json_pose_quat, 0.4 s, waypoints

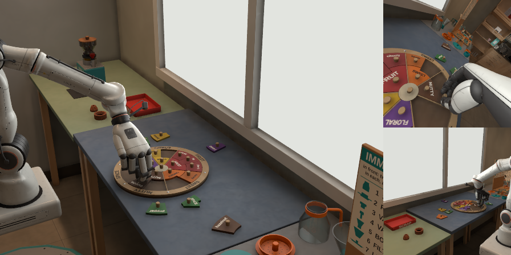R 436 -263 817, 1 0 -100, 3 -100 0, 6, tips 21 52 176, 34 80 178, 9 81 178, -14 60 82, -31 59 74. Base. Camera -122 -1614 1696, 44 78 -43, 87 -50 -1
{"arm": {"position": [0.436, -0.263, 0.817], "rotation": [0.001, -1.000, -0.017, -0.003], "gripper": 0.006, "thumb": [0.021, 0.052, 0.176], "index": [0.034, 0.080, 0.178], "middle": [0.009, 0.081, 0.178], "ring": [-0.014, 0.060, 0.082], "little": [-0.031, 0.059, 0.074]}, "base": [0.000, 0.000, 0.000]}

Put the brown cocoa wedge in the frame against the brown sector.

{"arm": {"position": [0.440, -0.272, 0.836], "gripper": 0.017, "thumb": [0.021, 0.047, 0.176], "index": [0.034, 0.086, 0.178], "middle": [0.009, 0.086, 0.178], "ring": [-0.014, 0.059, 0.087], "little": [-0.030, 0.055, 0.079]}}
